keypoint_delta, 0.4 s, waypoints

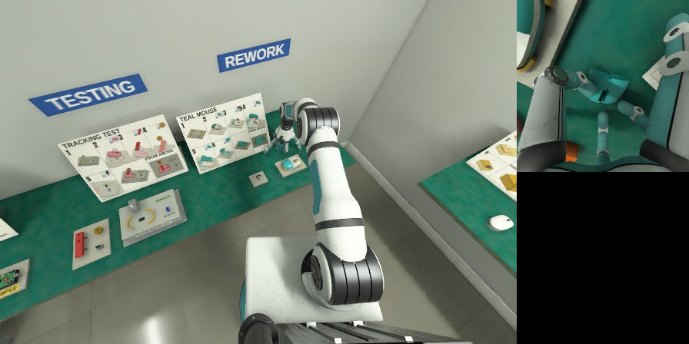R 142 861 735, 1 100 -1, -14 1 99, 46, tips 0 -29 130, 109 -35 132, 20 26 135, -18 26 134, -90 -30 145. Base. Camera 870, 0 84 54, 100 0 0

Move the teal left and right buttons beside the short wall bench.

R501504499502500473495499528t500480516i503499498m506510511r494508511l479494486 B500500500
